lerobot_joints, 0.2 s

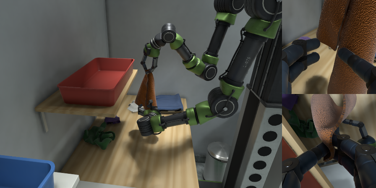R joints -30 9 129 -34 -97 -145, 494 -71 467, 17 0 -99, -92 35 -16, 0, tips 0 -4 145, 12 2 146, -12 2 146. L joints -2 6 64 80 -100 -17, 500 -22 264, 43 -89 -13, -90 -43 0, 26, tips 0 22 145, 12 -21 147, -12 -21 147. Torso joints 835. Base. Camera 390 936 806, 13 -89 -43, -99 -14 0
{"right_j1.pos": -29.7, "right_j2.pos": 8.5, "right_j3.pos": 128.7, "right_j4.pos": -34.2, "right_j5.pos": -97.3, "right_j6.pos": -145.3, "right_grip.pos": 0, "right_thumb_x.pos": 0.0, "right_thumb_y.pos": -4.5, "right_thumb_z.pos": 144.6, "right_index_x.pos": 11.5, "right_index_y.pos": 2.2, "right_index_z.pos": 146.2, "right_middle_x.pos": -11.5, "right_middle_y.pos": 2.4, "right_middle_z.pos": 146.5, "left_j1.pos": -1.9, "left_j2.pos": 6.1, "left_j3.pos": 63.9, "left_j4.pos": 79.8, "left_j5.pos": -99.9, "left_j6.pos": -16.9, "left_grip.pos": 21, "left_thumb_x.pos": 0.0, "left_thumb_y.pos": 21.9, "left_thumb_z.pos": 145.3, "left_index_x.pos": 11.5, "left_index_y.pos": -21.2, "left_index_z.pos": 146.9, "left_middle_x.pos": -11.5, "left_middle_y.pos": -21.0, "left_middle_z.pos": 146.7, "t1.pos": 834.6, "forward.pos": 0.0, "left.pos": 0.0, "turn_left.pos": 0.0}

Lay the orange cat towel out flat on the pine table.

{"right_j1.pos": -29.7, "right_j2.pos": 8.6, "right_j3.pos": 128.7, "right_j4.pos": -34.1, "right_j5.pos": -97.2, "right_j6.pos": -145.4, "right_grip.pos": 0, "right_thumb_x.pos": 0.0, "right_thumb_y.pos": 26.9, "right_thumb_z.pos": 122.7, "right_index_x.pos": 11.5, "right_index_y.pos": -21.9, "right_index_z.pos": 130.8, "right_middle_x.pos": -11.5, "right_middle_y.pos": -23.2, "right_middle_z.pos": 130.4, "left_j1.pos": -3.2, "left_j2.pos": 7.1, "left_j3.pos": 62.4, "left_j4.pos": 79.9, "left_j5.pos": -98.9, "left_j6.pos": -17.3, "left_grip.pos": 20, "left_thumb_x.pos": 0.0, "left_thumb_y.pos": 21.8, "left_thumb_z.pos": 145.9, "left_index_x.pos": 11.5, "left_index_y.pos": -21.3, "left_index_z.pos": 147.0, "left_middle_x.pos": -11.5, "left_middle_y.pos": -20.9, "left_middle_z.pos": 146.8, "t1.pos": 834.6, "forward.pos": -0.2, "left.pos": 0.0, "turn_left.pos": 0.0}
